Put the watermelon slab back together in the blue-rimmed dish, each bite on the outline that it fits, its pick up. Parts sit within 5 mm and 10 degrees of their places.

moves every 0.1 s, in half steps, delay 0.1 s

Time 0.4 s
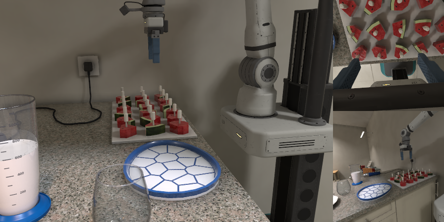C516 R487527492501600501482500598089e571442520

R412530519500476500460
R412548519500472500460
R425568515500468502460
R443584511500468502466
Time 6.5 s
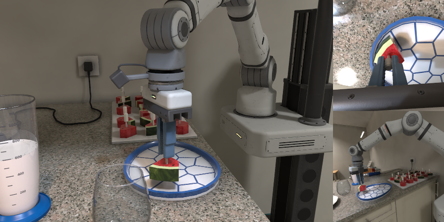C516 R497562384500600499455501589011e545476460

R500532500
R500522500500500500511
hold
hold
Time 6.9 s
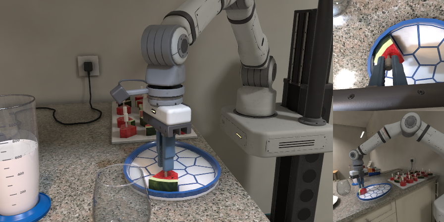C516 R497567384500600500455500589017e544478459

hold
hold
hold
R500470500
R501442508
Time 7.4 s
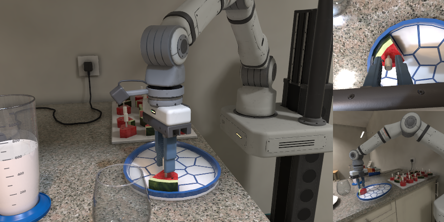C516 R497566384500600500455500589022e545477459

R501438540
R502456578500498500506
R500472601500494500500
R501484609500490500500
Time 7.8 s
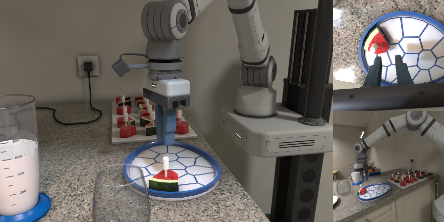C516 R498556395500600499454501589024e547469466

R501496609502490500500
R501498609502490500500
R501498609502490500500
R502498611500488500500
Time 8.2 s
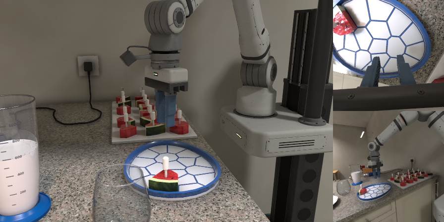C516 R498555420500600499446501584028e552455485

R502500611500488500500
R501500609502490500500
R501500609502490500500
R499500609502488500500
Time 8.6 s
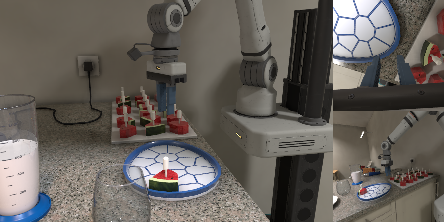C516 R498555441500600499440501580028e556450495

R500500611502488500500
R501500609502490500500
R501498609502490500500
R501498609502490500500
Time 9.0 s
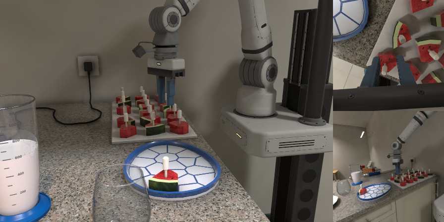C516 R499555467501600499433501574028e563444510

R502500611502490500500
R500500611502488502500
R499500609502488502500
R499500609502490500500
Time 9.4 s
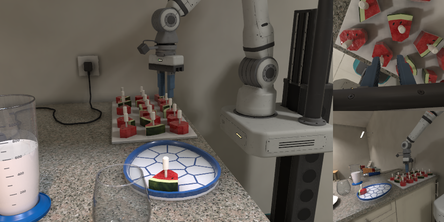C516 R499555490500600499427501569028e569442519

R499502609502490500500
R499504609502490500500
R501506603502492500500
R499508593
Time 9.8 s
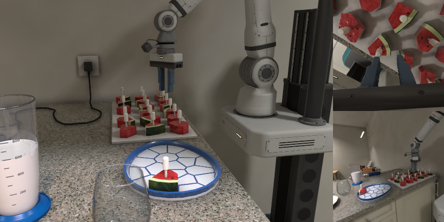C516 R500556512501600499423501564028e573441523

R498510567502498500500
R499510542
R498508518
R499502506
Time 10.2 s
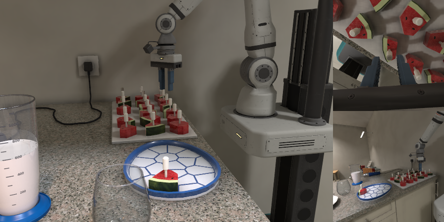C516 R500558522501600499422501563028e573441524

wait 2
R500500500
R500502500
R500514500
R500528498
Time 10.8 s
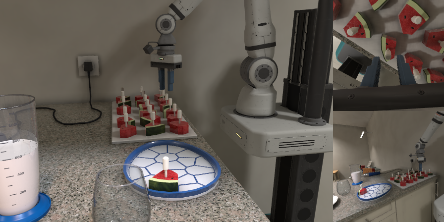C516 R500558522501600500422501563028e572442525

R500538498
R500540500500500500481
R500528502
R500512500
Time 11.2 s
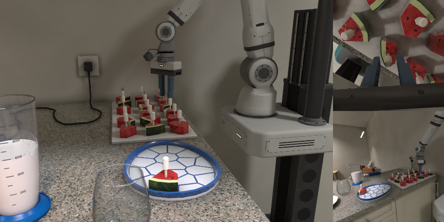C516 R500566522501600500422501563028e566442524

R500502500
hold
hold
hold
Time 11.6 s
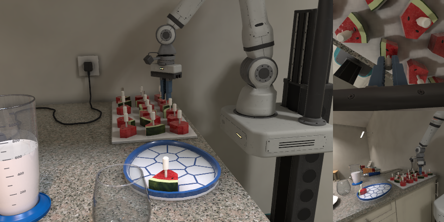C516 R500567522501600500422501563011e566443524

R500500500500500500497
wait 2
R500482500
R502458498
R503428490500502500500
R503414475500504500500
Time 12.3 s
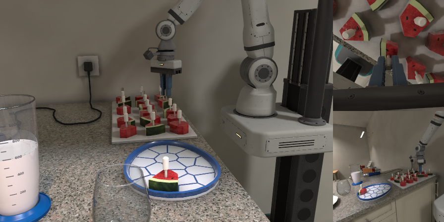C516 R500561522501600500422501563011e569442524

R503424445500506500500
R508450416500508500500
R508476398500510500500
R509492390498512500500
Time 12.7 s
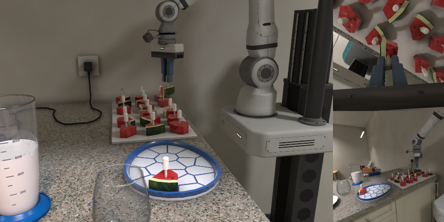C516 R501547506500600501426500568011e579441524

R510500388498512500500
R510502388498512500500
R508502388498512498500
R508502386498512498500
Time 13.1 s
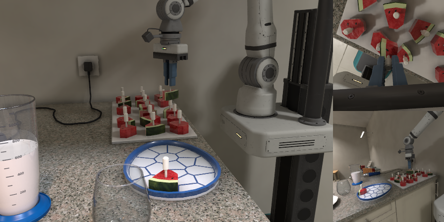C516 R503547486500600501432500573011e576441521

R508502386498512500500
R510502386498512500500
R510500388498512500500
R508502386500512500500
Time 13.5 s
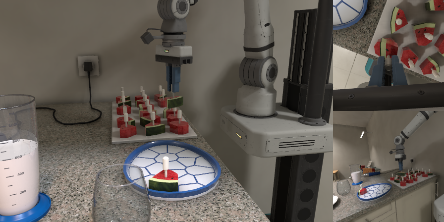C516 R505546459500600500439500579011e568443511

R508502386500512500500
R508502388498512498500
R508502388498512498500
R510502388498512500500
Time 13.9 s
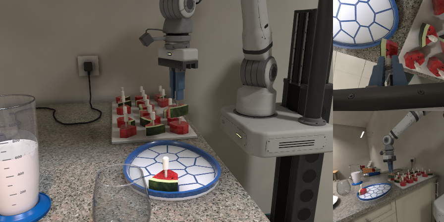C516 R506546436500600501446500584011e562447498

R510502386498512500500
R508502388498512500500
R509504390500512500500
R509508390500512500500
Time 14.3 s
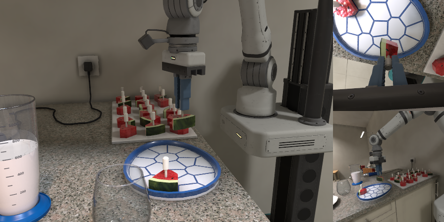C516 R508547413500600501454499589011e557454483

R509512390498510500500
R509520392498510500500
R508532404500508500500
R506544421500506500500
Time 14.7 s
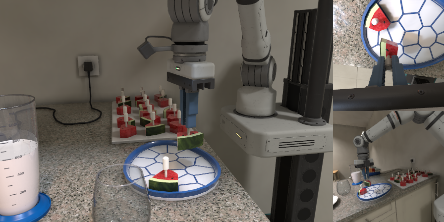C516 R510551390500600501461499592011e554465467

R504542451
R501534478
R499518494
hold
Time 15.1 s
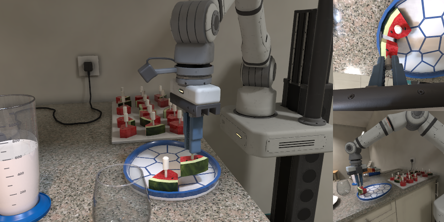C516 R510558383500600501462499592011e552471461

hold
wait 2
R500500500
R500504500
R502510500
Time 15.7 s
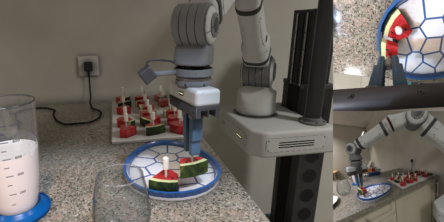C516 R510559383500600501462499592011e552471461

R500518500
R498528500
R496532502
R496528502
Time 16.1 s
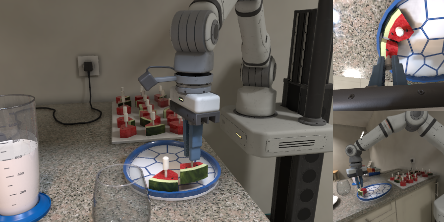C516 R510562383500600501462499592011e551472460

R498518500
R500512500
R500508500
hold
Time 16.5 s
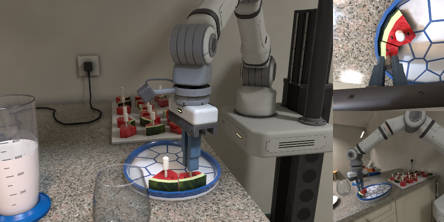C516 R510567384500600501462499592011e551474459

R500502500500500500511
hold
hold
hold
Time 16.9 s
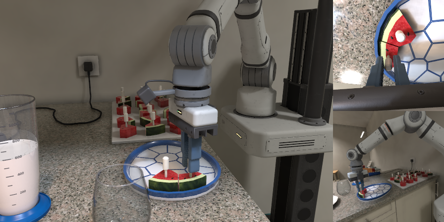C516 R510568384500600501462499592020e551474459

hold
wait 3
R500470500
R499442506
R494434531
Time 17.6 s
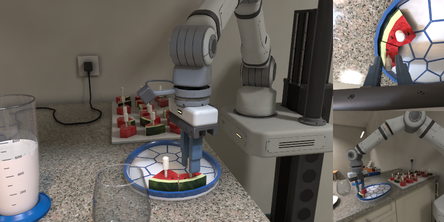C516 R509564383500600501462499592022e551472461

R485450560500498500506
R478472585500496498500
R476488600500494498500
R475498606500494500500
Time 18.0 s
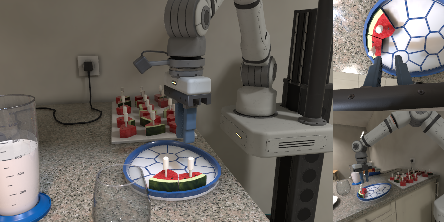C516 R507555394500600500460500592025e552464469

R473500606500494500500
R473500606502494500500
R473500606502492500500
R475500604500492502500
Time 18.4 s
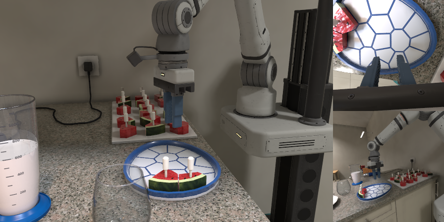C516 R501555420501600500456500590028e553454486

R475498606500494500500
R475498606502494500500
R473500604502494500500
R475502604500494500500
